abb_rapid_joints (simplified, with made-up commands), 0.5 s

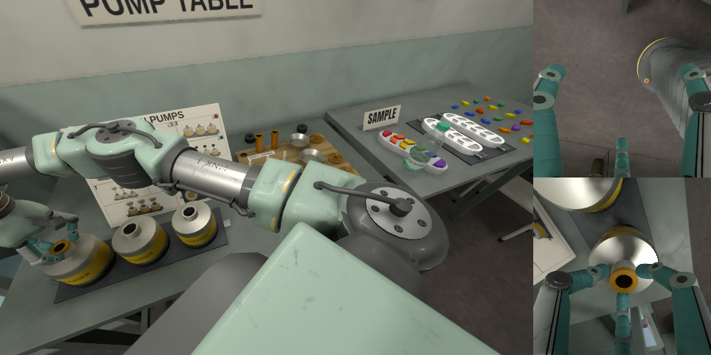R joints 91 -13 -93 44 -121 106 105, 574 110 113, 0 0 -100, -13 99 0, 39, tips 0 -27 146, 24 14 146, -24 15 146. L joints 98 84 -82 135 -122 125 -63, 301 384 188, 0 0 -100, 33 -95 0, 142, tips 0 82 147, 71 -41 147, -71 -41 147. Torso joints 447. Base. Head -50 48. Camera 76 -57 568, 43 -52 -74, -77 -64 0
T_ROB_R: MoveAbsJ [90.5,-12.6,-93.3,43.8,-121.0,106.2,105.0], v10, fine, tool0;
T_ROB_R: g_MoveTo 39.2;
T_ROB_R: Set_thumb [0.0,-26.8,146.1];
T_ROB_R: Set_index [23.6,14.5,146.1];
T_ROB_R: Set_middle [-24.0,15.0,146.0];
T_ROB_L: MoveAbsJ [97.7,84.2,-82.4,134.9,-122.2,124.7,-62.9], v10, fine, tool0;
T_ROB_L: g_MoveTo 142.1;
T_ROB_L: Set_thumb [0.0,82.0,146.6];
T_ROB_L: Set_index [71.1,-41.0,146.5];
T_ROB_L: Set_middle [-71.1,-41.0,146.5];
Set_torso [446.8];
Set_base [0.0,0.0,0.0];
Set_head [-50.3,47.9];

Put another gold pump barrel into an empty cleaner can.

T_ROB_R: MoveAbsJ [91.5,-12.4,-93.2,44.2,-120.7,107.0,104.8], v10, fine, tool0;
T_ROB_R: g_MoveTo 54.7;
T_ROB_R: Set_thumb [0.0,-34.7,146.3];
T_ROB_R: Set_index [30.3,18.0,146.4];
T_ROB_R: Set_middle [-30.5,18.0,146.3];
Set_base [0.1,0.0,0.0];
